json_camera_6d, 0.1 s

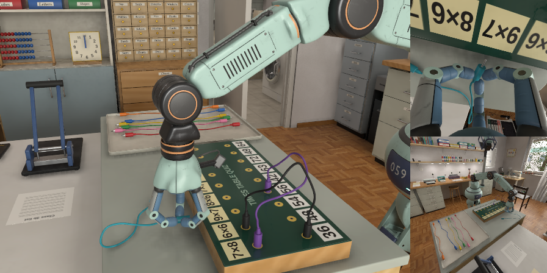R -51 170 678, -1 93 37, 0 37 -93, 12, tips 0 -17 132, 12 8 131, -10 7 131. Base. Camera 436, 0 -93 -37
{"arm": {"position": [-0.051, 0.170, 0.678], "rotation": [1.000, 0.011, 0.006, 0.001, 0.370, -0.929], "gripper": 0.012, "thumb": [0.000, -0.017, 0.132], "index": [0.012, 0.008, 0.131], "middle": [-0.010, 0.007, 0.131]}, "base": [0.000, 0.000, 0.000]}

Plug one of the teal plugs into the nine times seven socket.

{"arm": {"position": [-0.059, 0.171, 0.676], "rotation": [1.000, 0.011, 0.006, 0.001, 0.370, -0.929], "gripper": 0.000, "thumb": [0.000, -0.013, 0.130], "index": [0.011, 0.005, 0.130], "middle": [-0.009, 0.005, 0.130]}, "base": [0.000, 0.000, 0.000]}
